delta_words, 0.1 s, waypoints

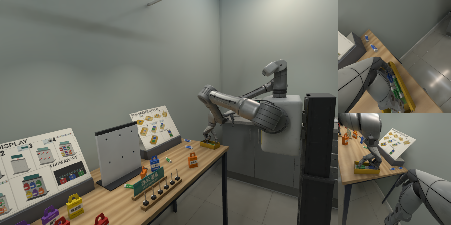R 504 427 1591, -16 98 -14, -99 -15 8, 61, tips 10 -2 134, 16 104 135, 7 47 80, -11 43 71. L 324 520 1416, 23 94 -25, 66 -34 -67, 51, tips 11 -5 133, 16 -98 135, 7 -47 79, -11 -44 70. Base. Camera 553, -1 17 99, 100 7 0

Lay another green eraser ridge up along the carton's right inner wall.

R near 1 cw 1 open 1t500500500i500501500m500500500r500500500 L right 15 near 18 tipnear 1 tipright 1 close 1t500500501i501503500m500499499r500500499 B500500500
